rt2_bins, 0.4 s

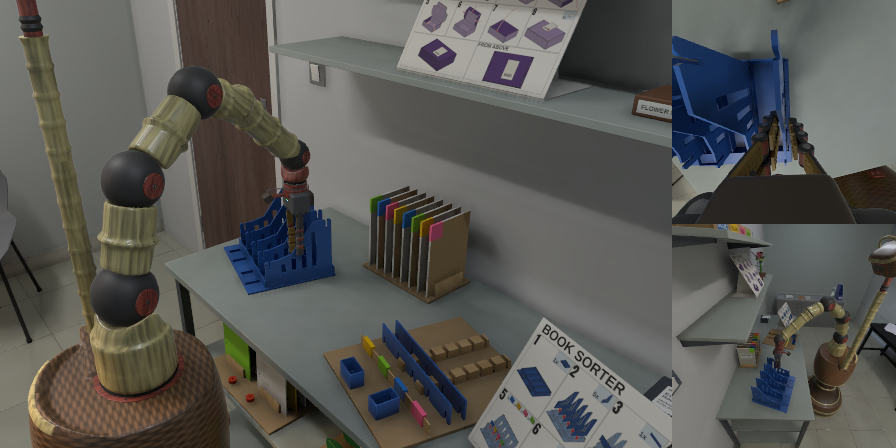R 535 331 115, 0 0 -100, -7 -100 0, 15. Base. Camera -27 -1064 917, 40 81 -44, 90 -44 -1

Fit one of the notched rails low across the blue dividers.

0 94 100 155 128 127 148 226 128 128 128
